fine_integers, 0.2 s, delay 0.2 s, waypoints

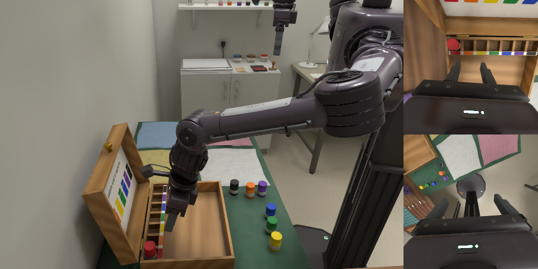R 308 -19 467, 0 0 -100, 0 -100 0, 110. L 522 478 121, 26 6 -96, 24 -97 1, 46. Base. Camera 312 969 681, 22 -84 -50, -97 -25 1
30777,-1935,46745,31401,-3,-36,11000,52232,47839,12080,-30651,-3716,-4153,4610,0,0,0

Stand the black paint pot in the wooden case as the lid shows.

30802,-1936,46712,31412,-2,-15,11000,48095,39351,11833,-30766,-3188,-4151,4610,-3,-16,3
